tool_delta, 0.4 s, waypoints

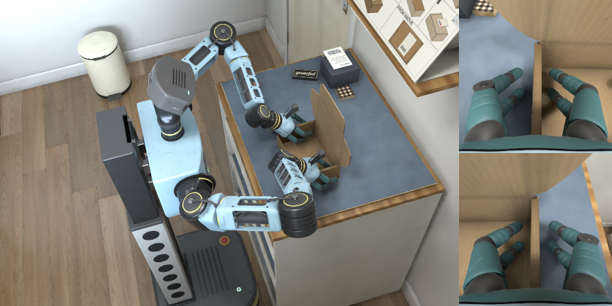R 193 1379 960, 69 69 22, 29 2 -96, 39, tips 18 -27 131, 19 28 131, -19 27 131, -19 -27 131. L 131 1377 1161, 70 68 22, 30 0 -95, 39, tips 18 28 130, 19 -27 131, -19 -27 131, -19 27 131. Base. Camera 1422, -8 78 62, 100 10 0

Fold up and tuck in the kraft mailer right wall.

R552506443498503500501t500500500i500500500m500501500r500500500 L556493444501500500501t500500501i500499500m500500499r500501499 B500500500
